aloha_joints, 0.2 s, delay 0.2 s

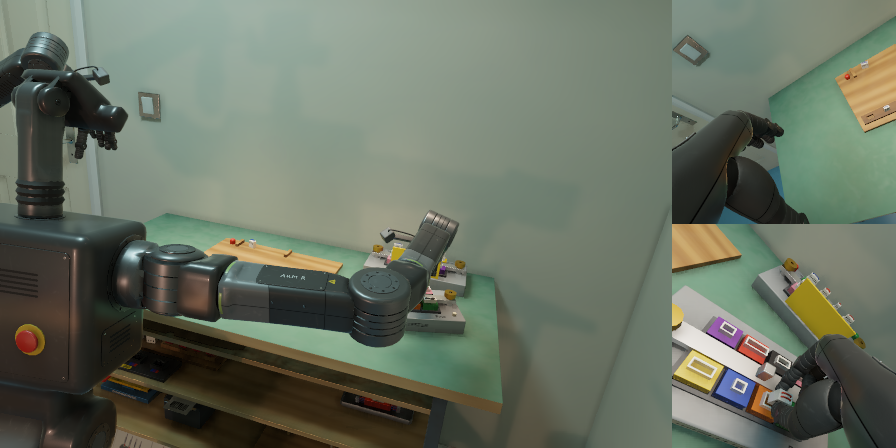R joints 91 94 -73 77 102 -63 -25, 444 -639 90, 0 -2 -100, 100 8 0, 1, tips 11 35 124, 16 57 125, 7 44 65, -10 42 58, -22 41 53. L joints 133 36 -62 111 96 -115 75, 386 124 361, 0 0 -100, -100 0 0, 96, tips 15 12 123, 21 -106 124, 4 -106 125, -13 -107 122, -28 -104 102. Torso joints 173. Base. Camera -558 -544 598, 93 10 -34, 14 -99 9
[2.316, 0.622, -1.080, 1.930, 1.675, -2.011, 1.314, 1.00, 0.015, 0.012, 0.123, 0.021, -0.106, 0.124, 0.004, -0.106, 0.125, -0.013, -0.107, 0.122, -0.028, -0.104, 0.102, 1.580, 1.634, -1.274, 1.338, 1.789, -1.097, -0.429, 0.01, 0.011, 0.035, 0.124, 0.016, 0.057, 0.125, 0.007, 0.044, 0.065, -0.010, 0.042, 0.058, -0.022, 0.041, 0.053, 0.173, 0.000, 0.000, 0.000]

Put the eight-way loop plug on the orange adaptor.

[2.315, 0.622, -1.080, 1.930, 1.675, -2.011, 1.314, 1.00, 0.015, 0.012, 0.123, 0.021, -0.106, 0.124, 0.004, -0.106, 0.125, -0.013, -0.107, 0.122, -0.028, -0.104, 0.102, 1.569, 1.655, -1.284, 1.373, 1.775, -1.051, -0.383, 0.00, 0.013, 0.040, 0.123, 0.017, 0.052, 0.123, 0.007, 0.044, 0.065, -0.010, 0.042, 0.058, -0.021, 0.041, 0.052, 0.173, 0.000, 0.000, 0.000]
